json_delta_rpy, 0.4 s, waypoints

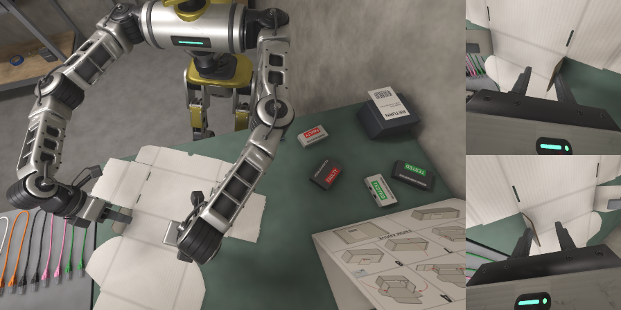R 609 -112 72, 8 39 -92, 6 92 40, 47. L 625 84 72, 3 -40 -92, 7 92 -39, 47. Base. Camera 612 254 641, -38 -15 -91, -19 98 -8

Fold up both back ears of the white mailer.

{"right": {"position": {"x": 3.5, "y": 41.6, "z": -31.9}, "rotation": {"roll": 6.4, "pitch": -0.7, "yaw": -0.1}, "grip": 0.34}, "left": {"position": {"x": -3.0, "y": -41.7, "z": -33.0}, "rotation": {"roll": -6.3, "pitch": 0.5, "yaw": -0.1}, "grip": 0.34}, "base": {"forward": -0.4, "left": 0.0, "turn_left": 0.0}}
